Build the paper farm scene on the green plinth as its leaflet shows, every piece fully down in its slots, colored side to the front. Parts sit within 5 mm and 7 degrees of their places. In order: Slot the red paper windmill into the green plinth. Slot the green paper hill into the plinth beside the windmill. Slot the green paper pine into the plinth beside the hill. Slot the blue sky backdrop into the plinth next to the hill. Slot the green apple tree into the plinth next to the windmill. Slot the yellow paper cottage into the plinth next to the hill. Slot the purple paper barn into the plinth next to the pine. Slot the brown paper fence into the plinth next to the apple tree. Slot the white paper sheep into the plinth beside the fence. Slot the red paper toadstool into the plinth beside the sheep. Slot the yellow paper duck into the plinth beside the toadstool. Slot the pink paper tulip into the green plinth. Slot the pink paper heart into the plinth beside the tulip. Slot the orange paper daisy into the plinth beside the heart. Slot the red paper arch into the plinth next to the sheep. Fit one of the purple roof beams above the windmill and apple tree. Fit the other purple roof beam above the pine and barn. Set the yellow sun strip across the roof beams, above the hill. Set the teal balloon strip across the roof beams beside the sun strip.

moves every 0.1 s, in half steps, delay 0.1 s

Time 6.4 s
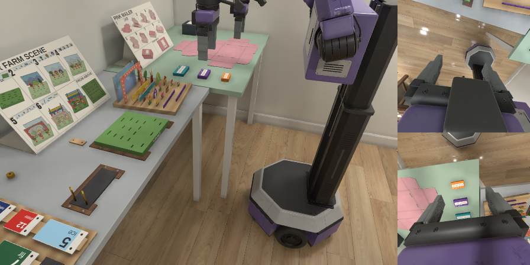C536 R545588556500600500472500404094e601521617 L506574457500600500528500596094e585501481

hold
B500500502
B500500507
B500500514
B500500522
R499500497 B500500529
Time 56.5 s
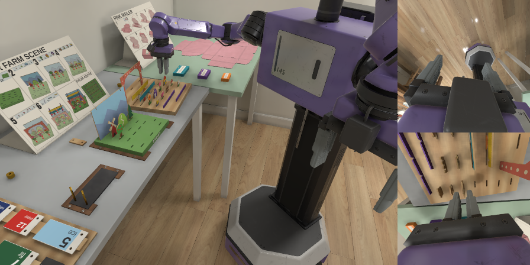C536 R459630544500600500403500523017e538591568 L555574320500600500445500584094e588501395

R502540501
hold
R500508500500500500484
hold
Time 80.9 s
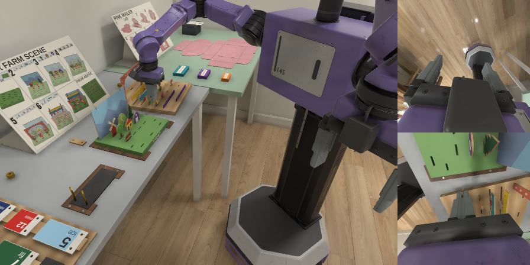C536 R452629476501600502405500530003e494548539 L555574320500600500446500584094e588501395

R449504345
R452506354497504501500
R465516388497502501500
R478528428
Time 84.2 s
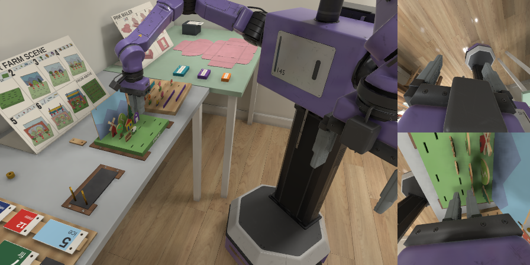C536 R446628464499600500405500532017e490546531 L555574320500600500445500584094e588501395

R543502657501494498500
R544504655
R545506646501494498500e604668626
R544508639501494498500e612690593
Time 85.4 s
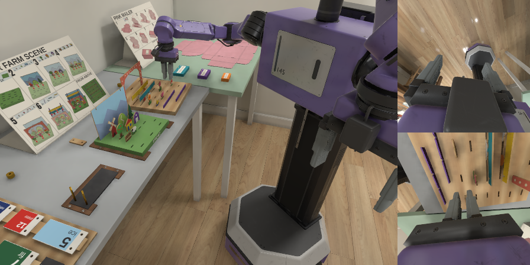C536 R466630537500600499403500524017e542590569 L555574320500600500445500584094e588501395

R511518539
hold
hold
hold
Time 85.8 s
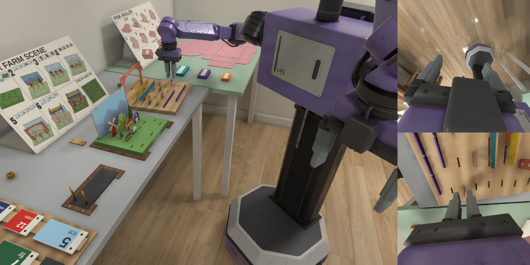C536 R467632542500600500403500523017e545591570 L555574320500600500445500584094e588501395

hold
R499520502
R499538502501500498500
R499544502
R500534500
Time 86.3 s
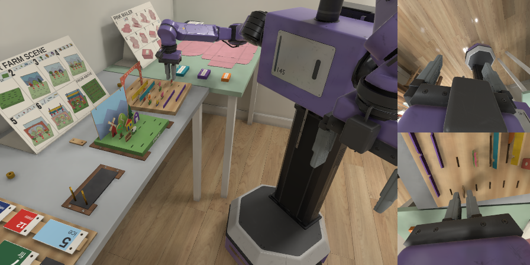C536 R467637542501600500403501523017e545592569 L555574320500600500445500584094e588501395

R500518500
R500508500500500500484
R500502500
hold
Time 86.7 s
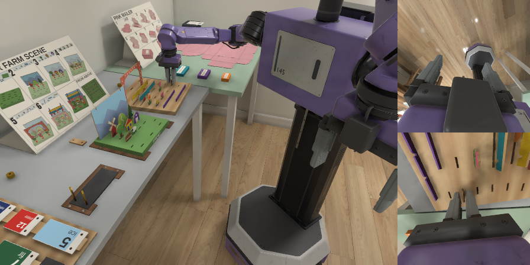C536 R467639542501600500403501523003e546592569 L555574320500600500445500584094e588501395

hold
R500498500
R500482500
R499464497
R496438484
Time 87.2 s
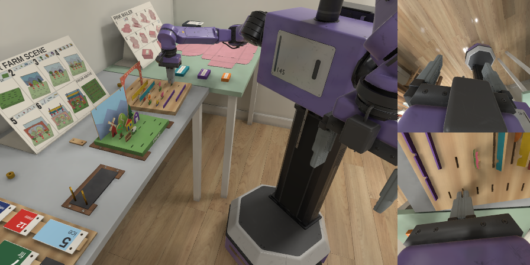C536 R467638542501600500403501523003e545592569 L555574320500600500445500584094e588501395

R491424462
R480432420500502500500
R470454384500504500500e417484487
R464478359
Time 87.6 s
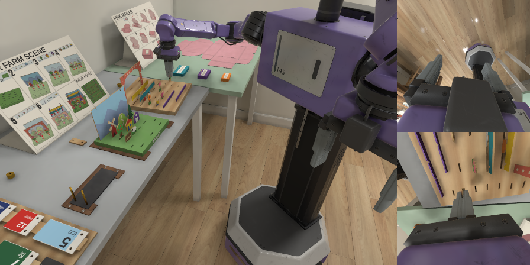C536 R465627534501600500403501524003e537587569 L555574320500600500445500584094e588501395

R462490351499506502500
R461496348
R462498346499506502500
R461500348
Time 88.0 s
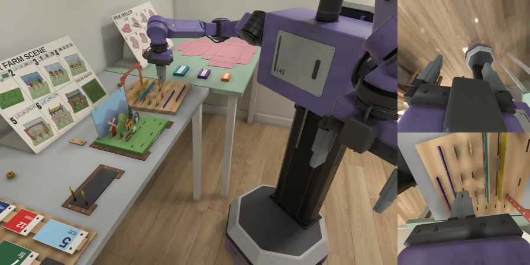C536 R459625509501600501404500526003e518580563 L555574320500600500445500584094e588501395

R461500352499506502500e387330424
R460498354496508502500e396332397
R461500348495508501500
R461502343495508501500
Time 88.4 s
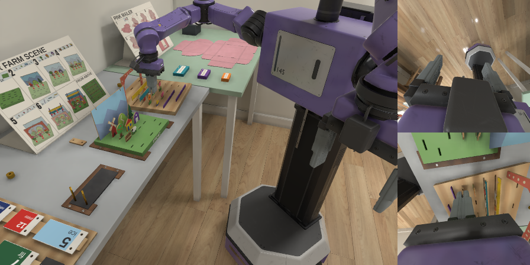C536 R453625488500600502404500529003e503558553 L555574320500600500445500584094e588501395

R464508343
R468522357497504501500
R473536378
R480546420497502501500
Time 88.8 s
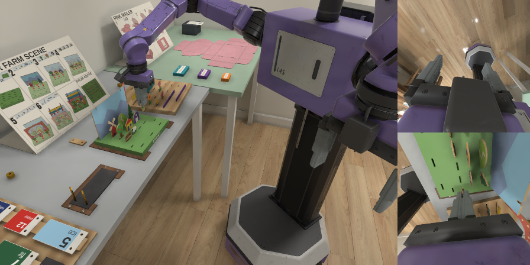C536 R446627461500600502405500533003e488545525 L555574320500600500445500584094e588501395

R490546459
R496534488
hold
hold
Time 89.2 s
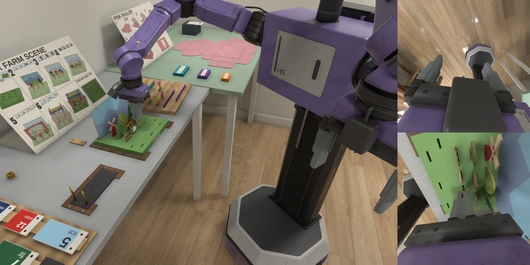C536 R444633453500600501406500533003e485548519 L555574320500600500445500584094e588501395

hold
hold
R500506500
R500512500
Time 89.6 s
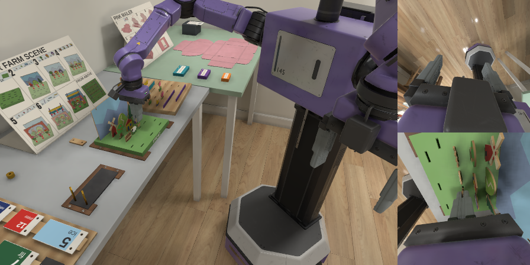C536 R444634453500600500406500533003e485548519 L555574320500600500445500584094e588501395

R500520500
R500522500
R500524500
R500522500
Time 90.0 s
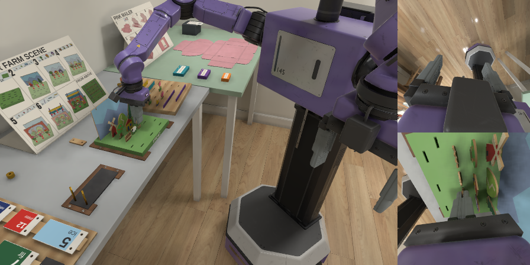C536 R444637453500600500406500533003e485549519 L555574320500600500445500584094e588501395

R500520500
hold
hold
R500502500500500500514
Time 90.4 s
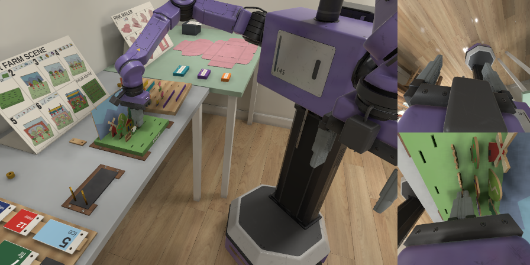C536 R444639453500600500406500533003e484550518 L555574320500600500445500584094e588501395

hold
hold
hold
hold
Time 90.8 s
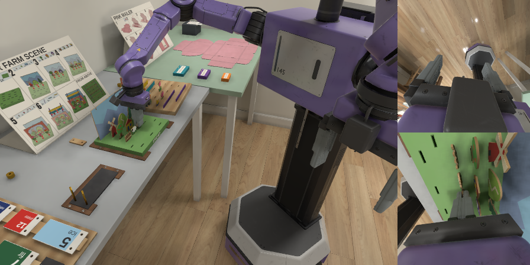C536 R444639453500600500406500533017e484550518 L555574320500600500445500584094e588501395

hold
R500496500
R500482500
R500466504
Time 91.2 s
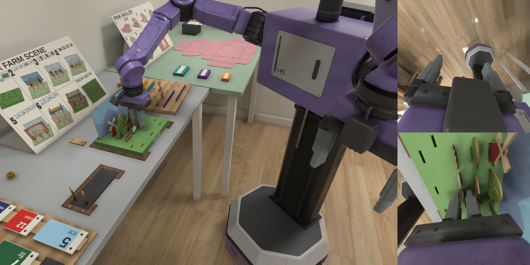C536 R444639453500600500406500533017e484550518 L555574320500600500445500584094e588501395

R508454528500498500500
R517452561500496500500
R526458600500494500500
R536468627500492500500
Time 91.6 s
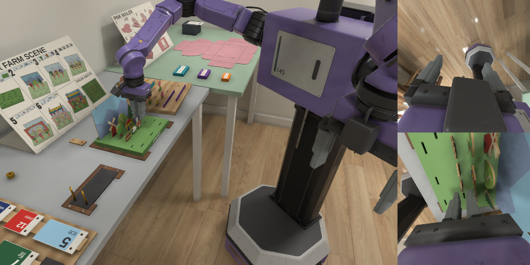C536 R446631461500600500405500532017e488547528 L555574320500600500445500584094e588501395

R540476643500490500500
R541484644501488498500
R540496634501490498500
R537510613501490498500
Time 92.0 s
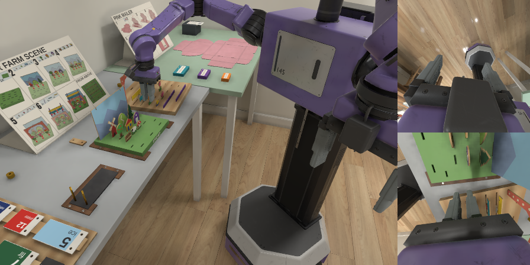C536 R452628485499600499403499526017e501556551 L555574320500600500445500584094e588501395

R528526578
R515536544
R506528520
R503516507
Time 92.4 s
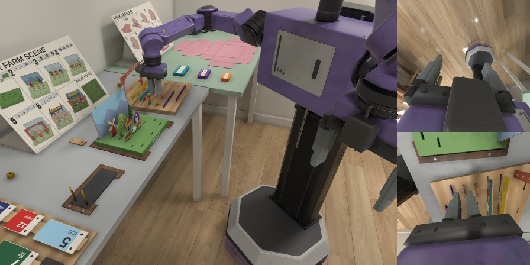C536 R456632495500600499403500523017e510572559 L555574320500600500445500584094e588501395

hold
hold
hold
hold
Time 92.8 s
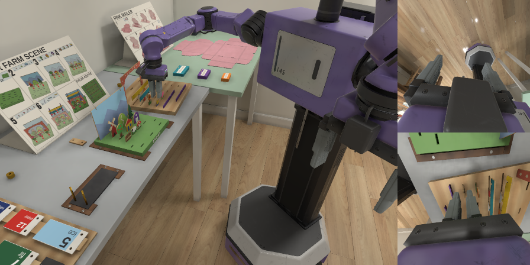C536 R456633495500600500403500523017e510572559 L555574320500600500445500584094e588501395

R499522502
R501542503501500498500
R501548503
R502536501
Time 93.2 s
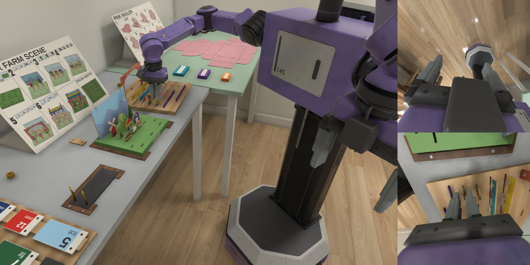C536 R456638495501600500403500523017e509570559 L555574320500600500445500584094e588501395

R500520500
R500508500499500502484
hold
hold
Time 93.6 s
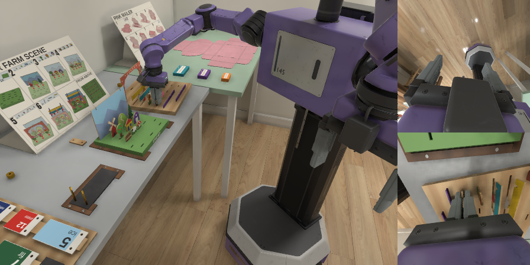C536 R456640496500600500403500523003e509570559 L555574320500600500445500584094e588501395

hold
R500496500
R500480500
R499462495
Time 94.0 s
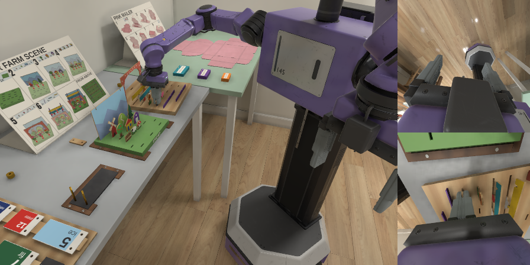C536 R456640496500600500403500523003e509570559 L555574320500600500445500584094e588501395

R493446470500502500500
R484444437500506500500e447394449
R472456396500510500500e422358408
R465478364500514500500e411378373
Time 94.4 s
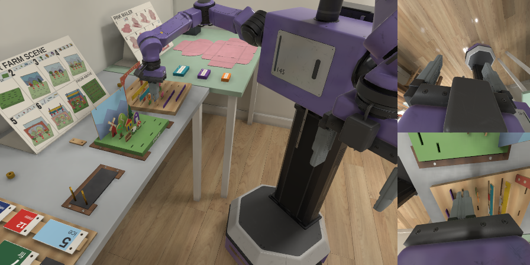C536 R454631488500600501403500526003e503557553 L555574320500600500445500584094e588501395

R463496349500514500500
R468508357498512499500
R477522395
R488530439
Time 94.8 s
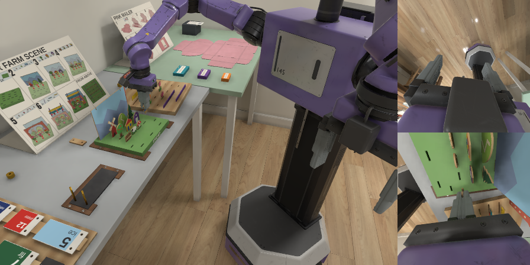C536 R448631465501600502405500532003e490546530 L555574320500600500445500584094e588501395

R497526475
hold
hold
hold
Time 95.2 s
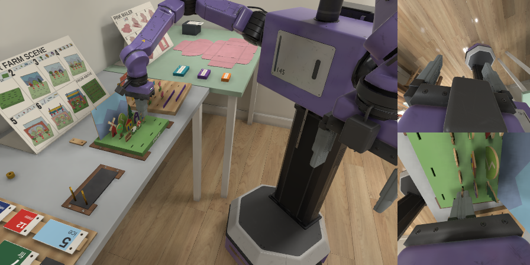C536 R447634462500600500406500533003e488547527 L555574320500600500445500584094e588501395

hold
R501508498499502502500
R499516497
R499522497
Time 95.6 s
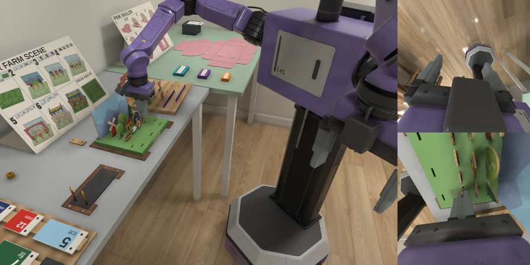C536 R447636462500600500406500534003e488547527 L555574320500600500445500584094e588501395

R498522499
R500524500
R500526500
hold
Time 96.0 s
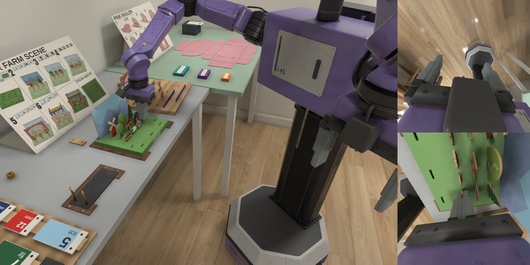C536 R448638462499600500406499534003e487548526 L556574320500600500446500584094e588501395

R498524499
hold
hold
R498502499499500502513
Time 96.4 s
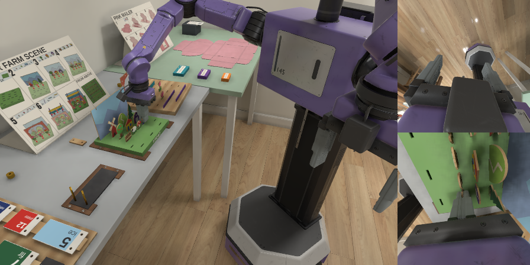C536 R448640462500600500406500534003e487549526 L555574320500600500445500584094e588501395

hold
R498502499
hold
R502496501
